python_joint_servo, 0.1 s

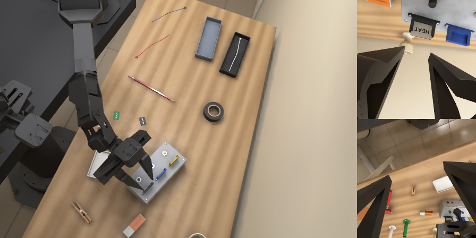R joints 61 16 70 0 96 60, 270 -92 199, -2 -4 -100, -1 100 -4, 66. L joints 54 51 44 -44 47 58, 554 -33 101, 78 -21 -59, 27 96 2, 31. Camera 613 -178 810, -8 42 -90, 90 43 12
right.servo_j([1.064, 0.283, 1.218, -0.001, 1.681, 1.050])
right.gripper.move(0.066)
left.servo_j([0.943, 0.896, 0.775, -0.773, 0.820, 1.006])
left.gripper.move(0.031)

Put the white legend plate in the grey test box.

left.servo_j([0.924, 0.937, 0.716, -0.722, 0.820, 0.963])
